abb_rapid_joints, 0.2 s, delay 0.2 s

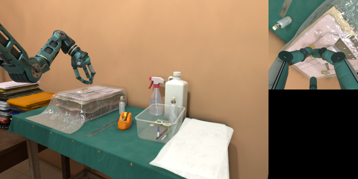R joints -22 39 86 -52 -105 -100, 618 100 185, 34 -5 -94, -24 96 -14, 50, tips 0 -10 153, 4 2 150, -73 42 152. Torso joints 628. Camera -76 -643 351, 81 54 -21, 55 -83 0
MoveAbsJ [-22.1,39.3,85.8,-52.1,-104.6,-99.9], vmax, fine, tool0;
g_MoveTo 49.5;
Set_thumb [0.0,-10.5,153.2];
Set_index [3.8,2.2,150.1];
Set_middle [-73.0,42.2,152.1];
Set_torso [627.8];

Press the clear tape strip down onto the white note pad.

MoveAbsJ [-27.2,49.2,63.4,-53.8,-99.6,-90.8], vmax, fine, tool0;
g_MoveTo 34.6;
Set_thumb [0.0,-8.9,151.8];
Set_index [1.0,0.2,148.3];
Set_middle [-72.8,42.1,152.2];
